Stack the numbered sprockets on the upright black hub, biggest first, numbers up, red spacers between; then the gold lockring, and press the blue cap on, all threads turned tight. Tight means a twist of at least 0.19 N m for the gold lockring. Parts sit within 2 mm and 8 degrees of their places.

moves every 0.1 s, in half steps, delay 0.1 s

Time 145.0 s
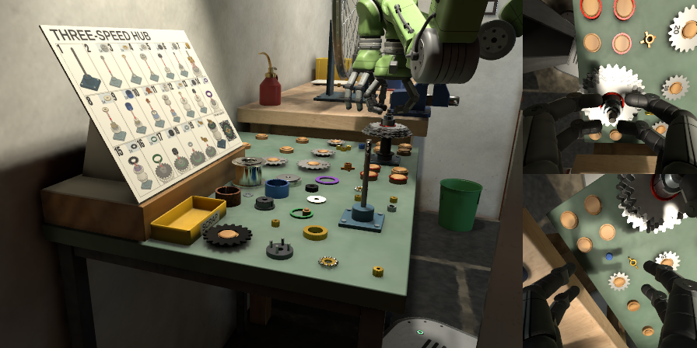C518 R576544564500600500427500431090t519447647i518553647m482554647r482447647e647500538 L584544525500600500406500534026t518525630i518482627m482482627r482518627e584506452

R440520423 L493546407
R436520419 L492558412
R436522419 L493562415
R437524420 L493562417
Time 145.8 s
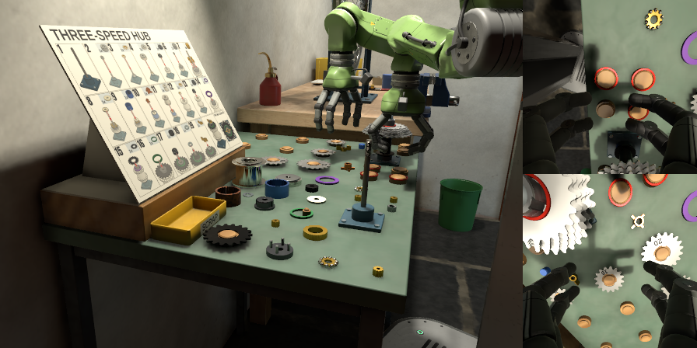C518 R551554532501600501427501432090t519447647i518553647m482554647r482447647e627504536 L581564492500600500406500534042t518529630i518471630m482471630r482529630e588500416

R448536433 L499528480
R454534442 L500524486
R466528457 L502514494
R477524469
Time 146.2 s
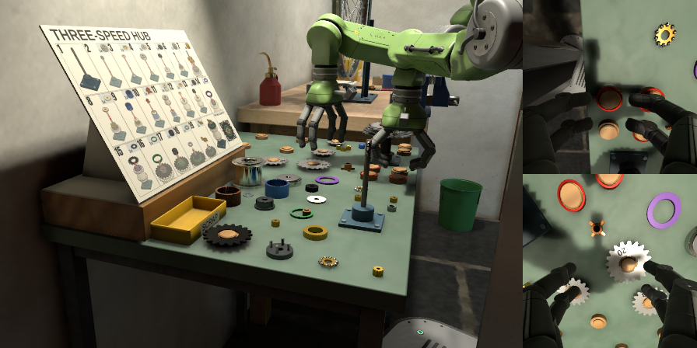C518 R540562518501600501427502431090t519447647i518553647m482554647r482447647e615503531 L580570487500600500406500534042t518529630i518471630m482471630r482529630e591498412

R486522481
R490522489 L502500501
R496514495
hold
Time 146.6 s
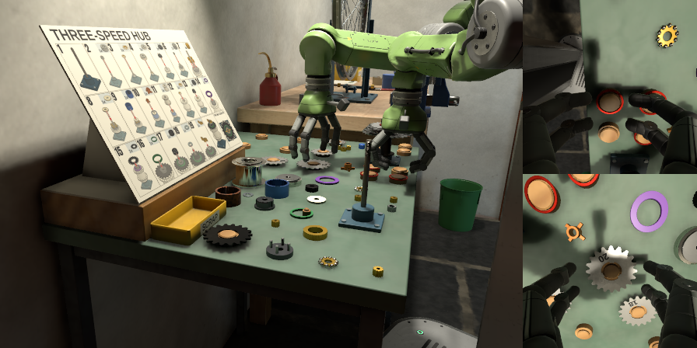C518 R536567513501600501427501432090t519447647i518553647m482554647r482447647e611502529 L580571487500600500406500534042t518529630i518471630m482471630r482529630e591497412

hold
hold
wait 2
L503500502
hold
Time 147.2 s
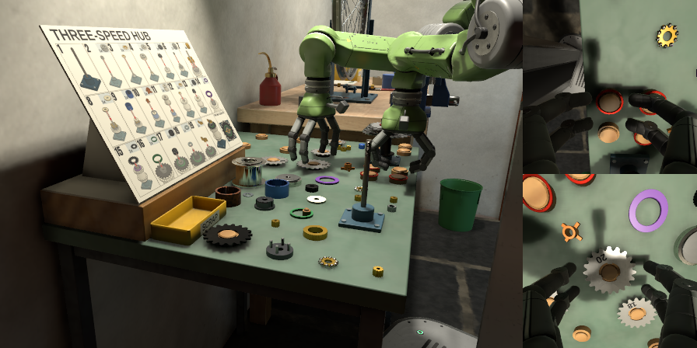C518 R535567513500600500427500431090t519447647i518553647m482554647r482447647e611502529 L580571487500600500406500534042t518529630i518471630m482471630r482529630e591497412

hold
L502498501
hold
R503500499 L502500501
R502508501 L502512501
R501518503 L502522501
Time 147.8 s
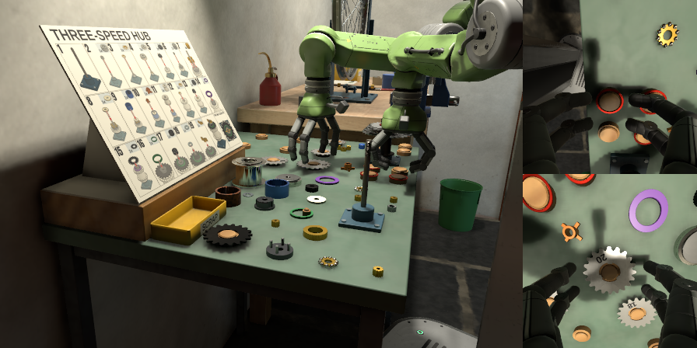C518 R535567513500600500427500432090t519447647i518553647m482554647r482447647e611502529 L580571487500600500406500534042t518529630i518471630m482471630r482529630e590498412

R501522503 L502524501
R502520501 L502522501
R500512500
L503504499
